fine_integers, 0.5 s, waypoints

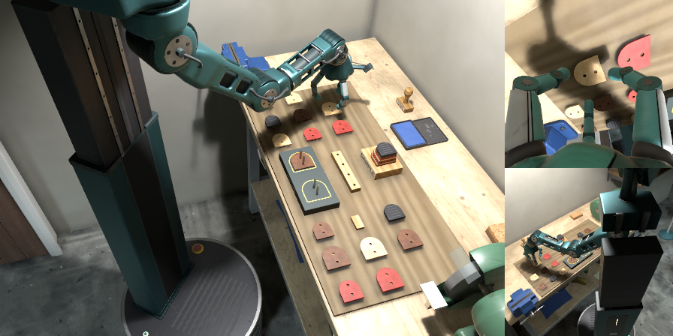R 302 522 919, 0 -1 -100, -21 -98 1, 68, tips 0 -42 152, 37 21 152, -37 21 153. Base. Camera 550 -613 1870, -28 60 -75, 91 41 -1
30245,52187,91868,31146,-3273,-46,6806,0,-4198,15219,3664,2115,15214,-3698,2135,15273,0,0,0

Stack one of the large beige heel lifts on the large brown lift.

30362,52212,88751,31255,-3299,-22,6844,0,-4159,15221,3574,2050,15211,-3535,2035,15223,-10,0,-3
